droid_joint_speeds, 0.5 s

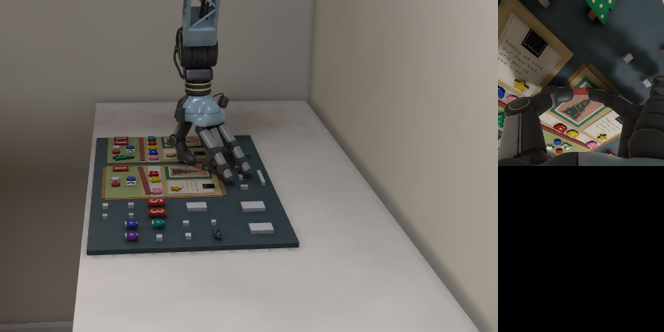R joints 3 88 34 89 93 -35 -40, 638 250 870, 1 -2 -100, 56 -83 2, 24, tips 0 -24 158, 30 123 158, 0 23 160, -30 122 159. Torso joints 903. Camera 249 -1532 1542, 26 90 -34, 96 -27 3

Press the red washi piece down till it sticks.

[0.00, -0.02, 0.01, 0.02, 0.00, 0.00, 0.01, 0.83, 0.000, 0.004, -0.001, 0.000, 0.000, 0.000, 0.000, 0.000, 0.001, 0.000, 0.003, -0.002, 0.000]
